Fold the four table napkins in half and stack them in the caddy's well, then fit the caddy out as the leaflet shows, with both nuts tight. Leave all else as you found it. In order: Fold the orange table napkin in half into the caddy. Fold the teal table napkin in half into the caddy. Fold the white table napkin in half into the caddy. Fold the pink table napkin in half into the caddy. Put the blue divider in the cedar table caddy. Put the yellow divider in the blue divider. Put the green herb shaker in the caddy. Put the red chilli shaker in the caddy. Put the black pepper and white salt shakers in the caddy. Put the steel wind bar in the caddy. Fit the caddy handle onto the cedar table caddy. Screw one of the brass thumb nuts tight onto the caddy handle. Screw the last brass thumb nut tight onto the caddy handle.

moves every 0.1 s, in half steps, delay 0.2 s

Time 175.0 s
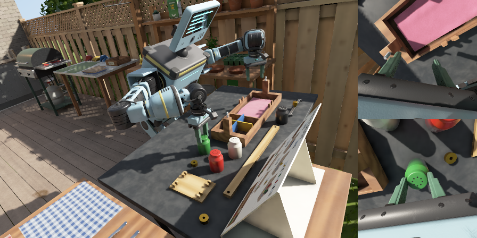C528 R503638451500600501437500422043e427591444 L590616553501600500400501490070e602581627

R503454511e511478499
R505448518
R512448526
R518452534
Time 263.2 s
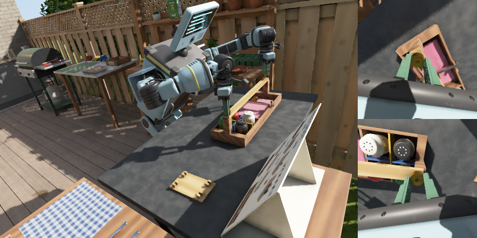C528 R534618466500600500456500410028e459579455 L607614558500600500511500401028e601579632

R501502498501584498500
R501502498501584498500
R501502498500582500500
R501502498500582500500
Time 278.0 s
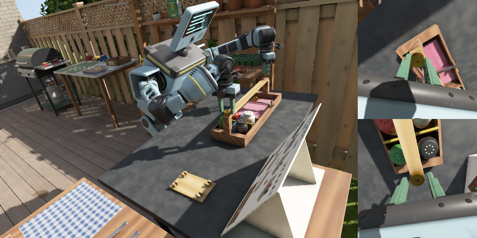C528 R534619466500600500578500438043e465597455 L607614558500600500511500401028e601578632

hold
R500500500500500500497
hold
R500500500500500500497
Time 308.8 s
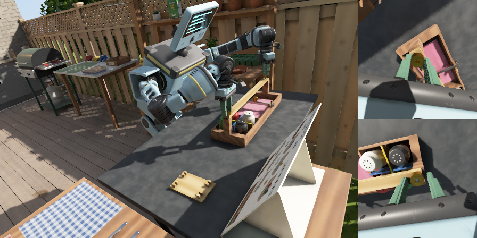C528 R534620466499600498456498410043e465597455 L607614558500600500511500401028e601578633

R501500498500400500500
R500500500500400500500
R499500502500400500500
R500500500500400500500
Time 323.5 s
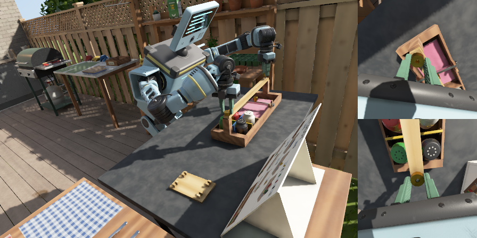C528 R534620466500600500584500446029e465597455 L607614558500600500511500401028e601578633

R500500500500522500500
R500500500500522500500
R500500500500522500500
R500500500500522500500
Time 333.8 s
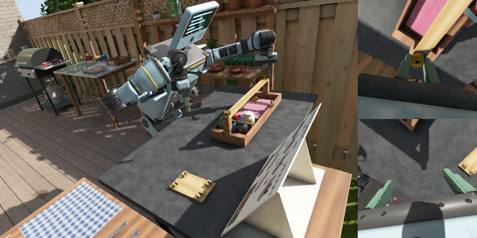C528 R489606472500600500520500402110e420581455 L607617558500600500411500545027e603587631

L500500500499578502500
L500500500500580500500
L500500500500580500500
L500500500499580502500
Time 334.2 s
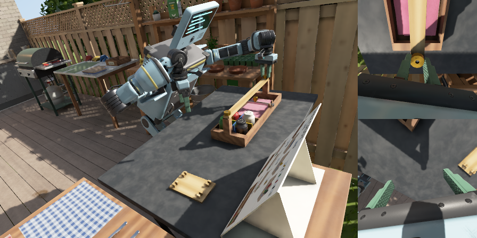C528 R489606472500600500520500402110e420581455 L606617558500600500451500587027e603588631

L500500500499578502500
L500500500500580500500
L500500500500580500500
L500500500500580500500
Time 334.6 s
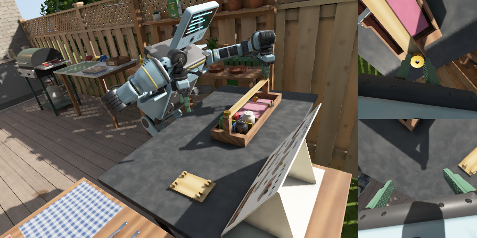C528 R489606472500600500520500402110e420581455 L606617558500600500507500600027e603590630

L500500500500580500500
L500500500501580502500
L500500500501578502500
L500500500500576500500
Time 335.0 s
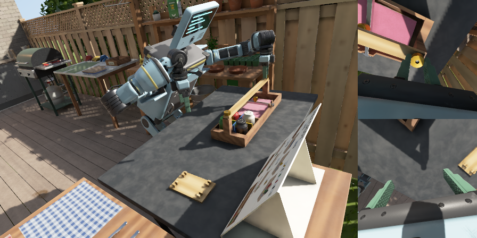C528 R489606472500600500520500402110e420581455 L607617558501600500562500578027e603591630

L500500500500550500500
hold
hold
hold
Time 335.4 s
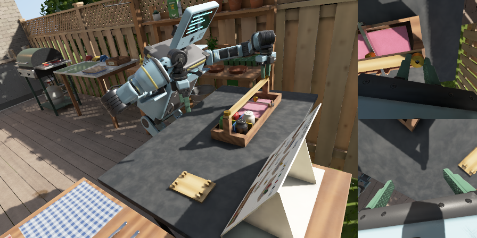C528 R489606472500600500520500402110e420581455 L607617558500600501589499545027e603592629

L500500500500500500515
hold
hold
hold
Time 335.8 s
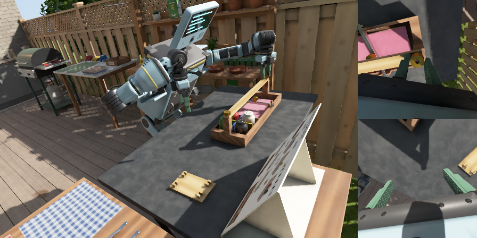C528 R489606472500600500520500402110e420581455 L607617558500600500590499544042e603592629

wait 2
L500500500500482500500
L500500500500442500500
L500500500500412500500
L500500500501400498500
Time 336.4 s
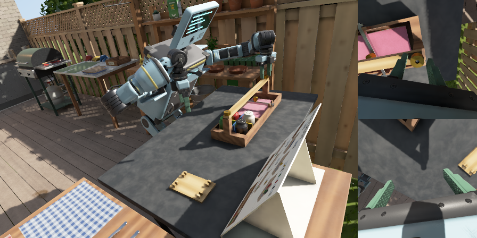C528 R489606472500600500520500402110e420581455 L607617558500600500584499554042e603592629

L500500500501398498500
L500500500500400500500
L500500500500400500500
L501500498500398500500
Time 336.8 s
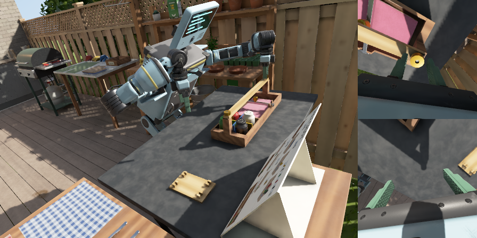C528 R489606472500600500520500402110e420581455 L607617558500600500535499594042e603592629

L501500498501398498500
L500500500501400498500
L500500500500400500500
L500500500500400500500
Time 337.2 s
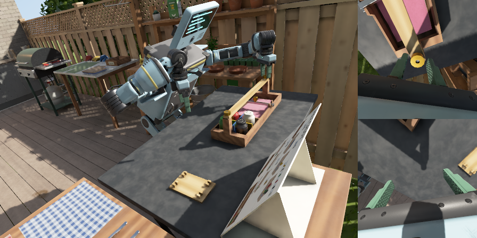C528 R489606472500600500520500402110e420581455 L607617558500600500454500589042e603593629

L500500500500398500500
L498500499500398500500
L500500500500400500500
L500502500502400499500
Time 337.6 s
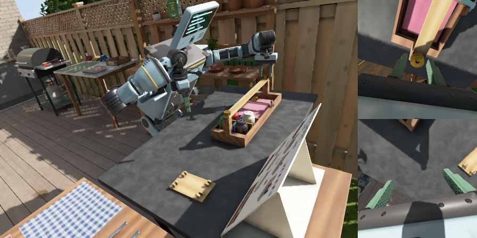C528 R489606472500600500520500402110e420581455 L607617558500600500406500534042e603594629

L500502500502400499500
L500500500500426500500
L500498500500466500500
hold
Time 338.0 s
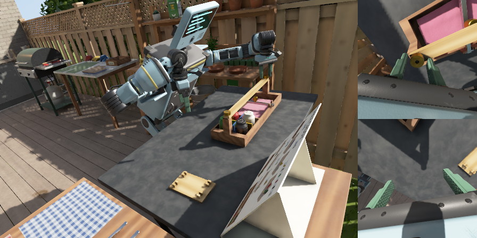C528 R489606472500600500520500402110e420581455 L607617558500600500405500470042e603595628

hold
hold
L500500500498500499497
L500500500498500499497
L499500502500500500497
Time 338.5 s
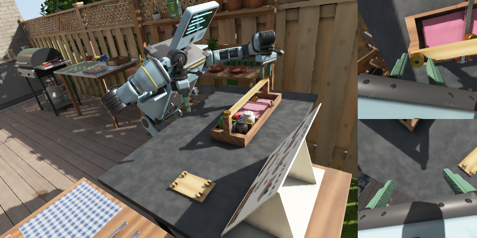C528 R489606472500600500520500402110e420581455 L607617558500600500410500456042e603595628

hold
L500500500500500500497
hold
L500500500500500500497
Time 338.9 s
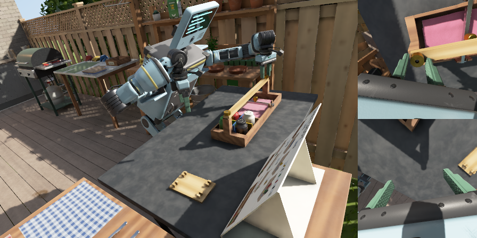C528 R489606472500600500520500402110e420581455 L607617558500600500410500455033e603595628

hold
L500500500500500500497
hold
L500500500500500500497
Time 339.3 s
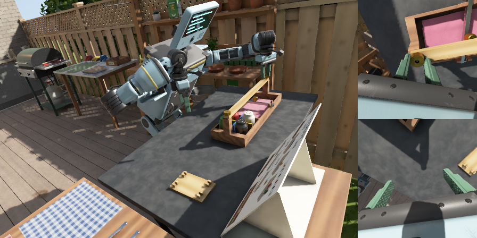C528 R489606472500600500520500402110e420581455 L607617558500600500411500455028e603595628

hold
L500500500500500500497
L500500500500500500497
L500500500500500500497
L500500500500500500497
L500500500500500500497
L500500500500500500497
L500500500500500500497
L500500500500500500497
L500500500500508500497
L500500500500536500497
L500500500499564502497
L500500500499578502497
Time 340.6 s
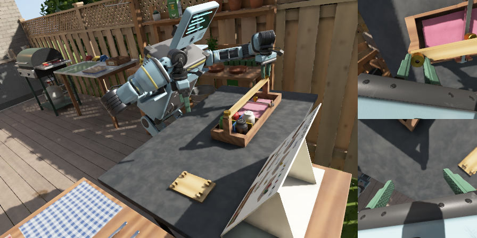C528 R489606472500600500520500402110e420581455 L607617558500600500408500460027e603595628

L500500500500580500500
L500500500500580500500
L501500498499582502500
L501500498499582502500
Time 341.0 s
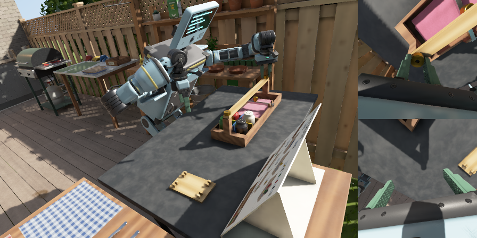C528 R489606472500600500520500402110e420581455 L607617558500600500401500516027e603596628

L501500498500580500500
L498500499500580500500
L498500499499580502500
L498500499499580502500
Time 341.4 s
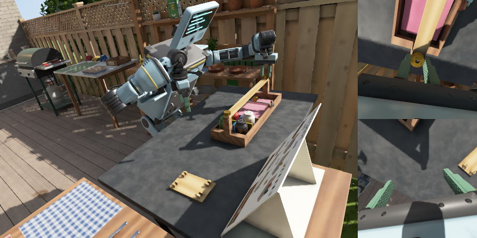C528 R489606472500600500520500402110e420581455 L607617558500600500428500569027e603596628

L500500500499582502500
L500500500500582500500
L500500500500580500500
L500500500500580500500
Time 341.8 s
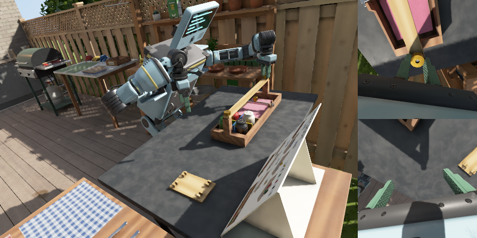C528 R489606472500600500520500402110e420581455 L607617558500600500479500598027e603596627

L498500499499580502500
L498500499501580502500
L498500499502582501500
L500500500500582500500
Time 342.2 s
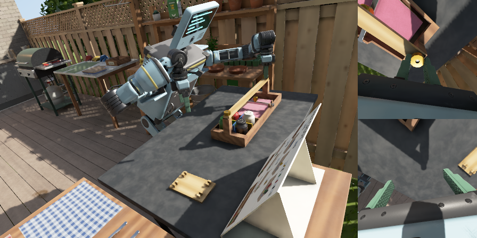C528 R489606472500600500520500402110e420581455 L607617558500600500538500593027e603596627

L500500500499580502500
L500500500499572502500
L500500500500544500500
L500500500500516500500
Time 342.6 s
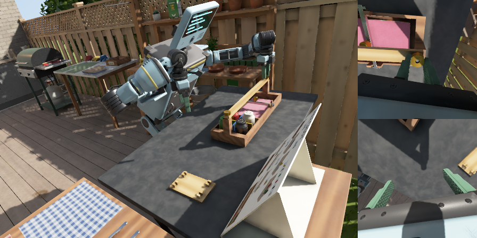C528 R489606472500600500520500402110e420581455 L607617558500600501583499556027e603596627

hold
hold
L500500500500500500515
hold
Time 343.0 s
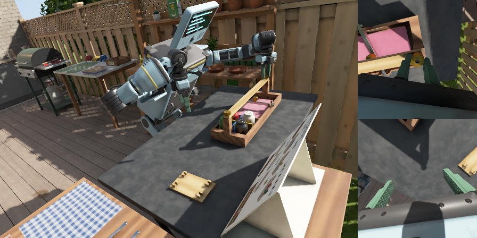C528 R489606472500600500520500402110e420581455 L607617558501600501590499544027e603596627

hold
hold
hold
L500500500500490500500
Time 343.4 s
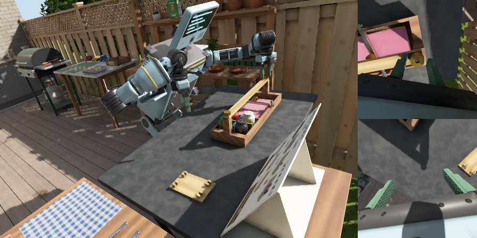C528 R489606472500600500520500402110e420581455 L607617558501600501590499544042e603596627

L500500500500454500500
L500500500500418500500
L500500500501402498500
L500500500501400498500
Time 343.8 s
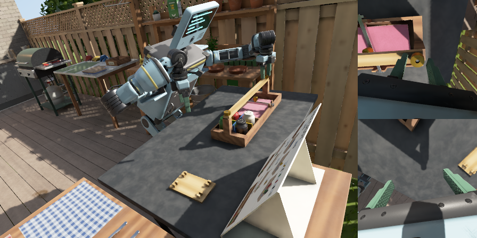C528 R489606472500600500520500402110e420581455 L607617558500600501572499570042e603596627

L500500500500400500500
L499500502500398500500
L499500502501398498500
L498500499501400498500
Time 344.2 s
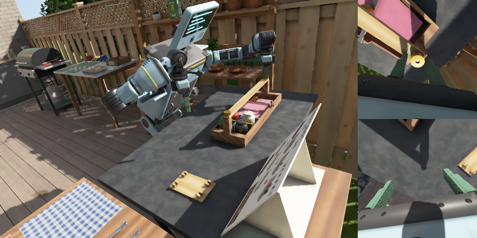C528 R489606472500600500520500402110e420581455 L607617558500600501505499600042e603596627

L499500498500400500500
L500500500500400500500
L500500500500398500500
L500500500501398498500
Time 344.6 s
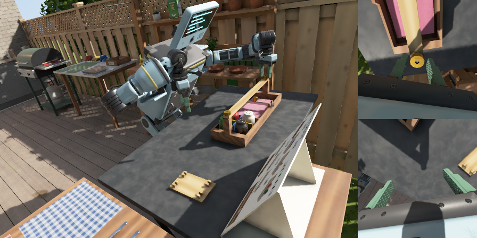C528 R489606472500600500520500402110e420581455 L607617558500600500436500577042e603596627

L500500500501398498500
L500500500500400500500
L502500501500398500500
L502500501500400500500
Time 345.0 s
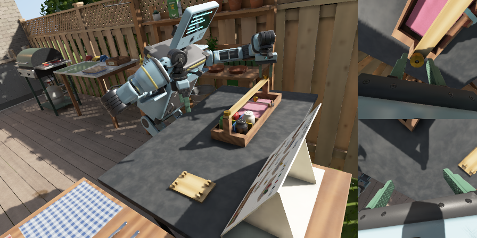C528 R489606472500600500520500402110e420581455 L606617558500600500401500512042e603597627

L500500500500414500500
L498500499500452500500
hold
L500500500
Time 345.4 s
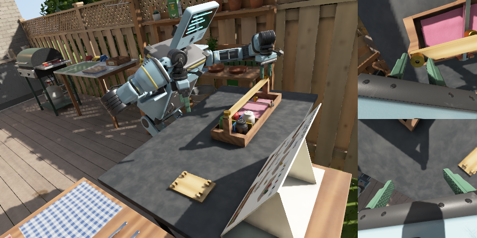C528 R489606472500600500520500402110e420581455 L607617558500600499410500457042e603597627

hold
hold
L500500500500500500497
L500500500500500500497
L500500500500500500497
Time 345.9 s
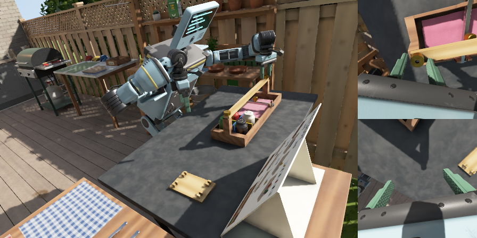C528 R489606472500600500520500402110e420581455 L607617558500600499410500456039e603597627

hold
L500500500500500500497
hold
L500500500500500500497
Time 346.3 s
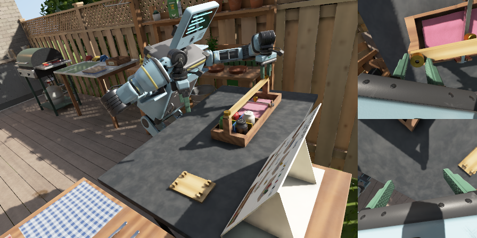C528 R489606472500600500520500402110e420581455 L607617558500600499410500456033e603597627

hold
L500500500500500500497
hold
L500500500500500500497
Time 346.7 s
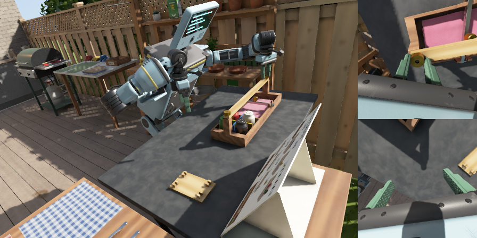C528 R489606472500600500520500402110e420581455 L607617558500600499410500456028e603597628

hold
L500500500500500500497
L500500500500500500497
L500500500500500500497
L500500500500500500497
L500500500500500500497
L500500500500500500497
L500500500500500500497
L500500500500500500497
L500500500500512500497
L500500500500544500497
L500500500500570500497
L500500500500578500497
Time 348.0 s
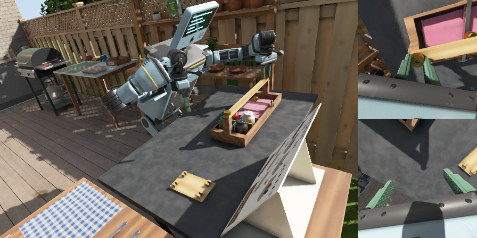C528 R489606472500600500520500402110e420581455 L607617558500600500405500469027e603597628

L500500500499580502500
L500500500499580502500
L500500500500580500500
L500500500500582500500
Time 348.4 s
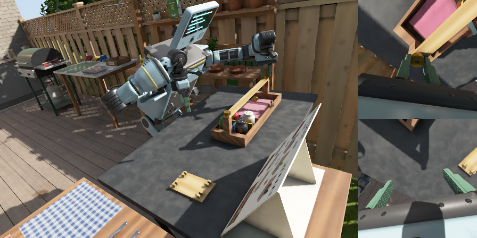C528 R489606472500600500520500402110e420581455 L607617558500600500404500527027e603597627

L500500500500582500500
L500500500499580502500
L500500500501580502500
L500500500502580501500
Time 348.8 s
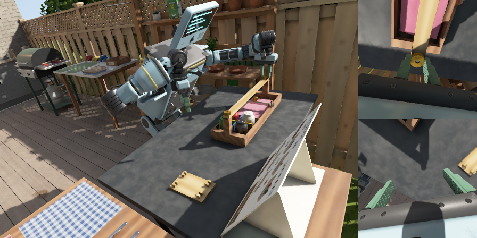C528 R489606472500600500520500402110e420581455 L607617558500600500436500577027e603597627

L500500500500580500500
L500500500499580502500
L500500500499580502500
L500500500500580500500
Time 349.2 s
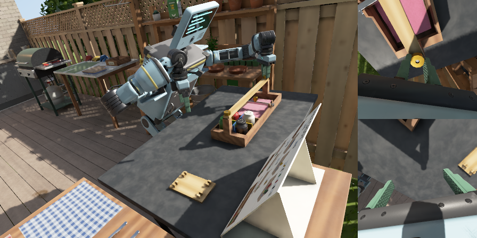C528 R489606472500600500520500402110e420581455 L607617558500600501490499599028e603596627

L500500500500580500500
L500500500500580500500
L500500500500582500500
L500500500499582502500
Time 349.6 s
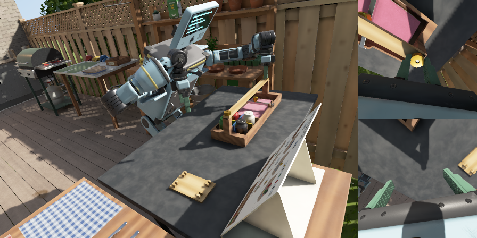C528 R489606472500600500520500402110e420581455 L607617558500600501541499591027e603596627

L500500500499580502500
L500500500500568500500
L500500500500538500500
hold
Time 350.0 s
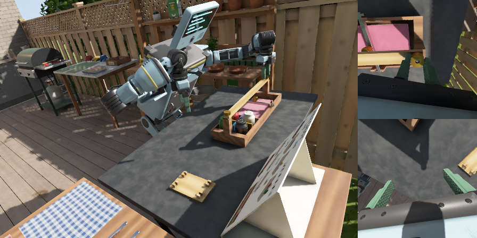C528 R489606472500600500520500402110e420581455 L607617558501600501587499549027e603596627

hold
L500500500500500500515
hold
hold
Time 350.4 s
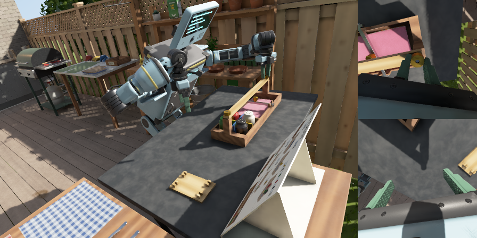C528 R489606472500600500520500402110e420581455 L607617558501600501590499544028e603596627

hold
hold
L500500500500484500500
L500500500500446500500
L500500500500414500500
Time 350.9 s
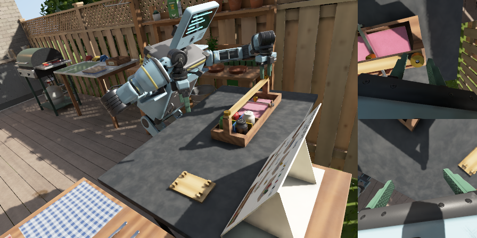C528 R489606472500600500520500402110e420581455 L607617558501600501589499545042e603596627

L500500500501400498500
L500500500501400498500
L500500500500400500500
L500500500500400500500
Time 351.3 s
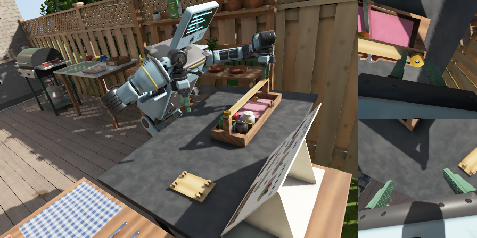C528 R489606472500600500520500402110e420581455 L607617558501600501546499589042e603596627

L500500500501400498500
L498500499501398498500
L498500499500398500500
L500500500500398500500
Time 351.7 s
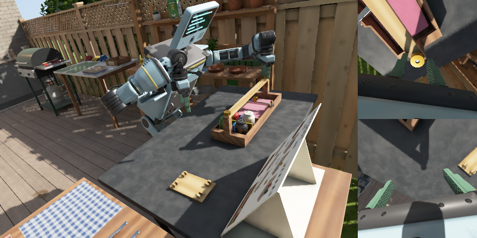C528 R489606472500600500520500402110e420581455 L607617558500600501483499599042e603596627

L500500500500398500500
L499500502501400498500
L499500502501400498500
L500500500500400500500
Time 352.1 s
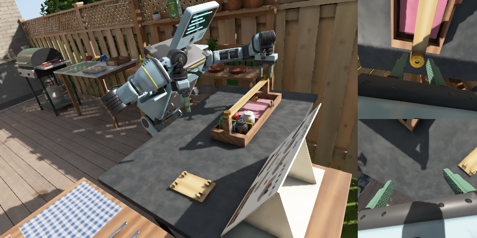C528 R489606472500600500520500402110e420581455 L606617558499600500415500552042e603597627

L501500498500400500500
L502500499500400500500
L502500501500422500500
L499500502500460500500
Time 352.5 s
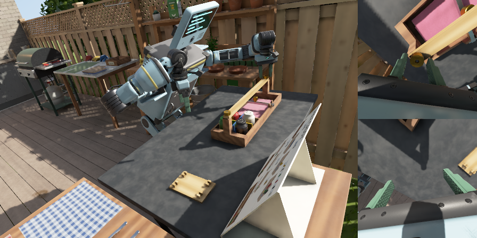C528 R489606472500600500520500402110e420581455 L607617558500600500401500490042e603597627

hold
hold
L501500498
hold
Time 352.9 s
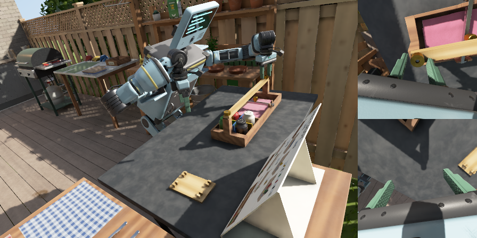C528 R489606472500600500520500402110e420581455 L607617558500600500411500455042e603597628

hold
hold
L500500500500500500497
L500500500500500500497
L500500500500500500497
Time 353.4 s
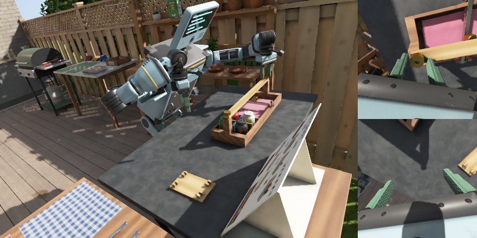C528 R489606472500600500520500402110e420581455 L607617558500600500411500455042e603597627

hold
L500500500500500500497
hold
L500500500500500500497
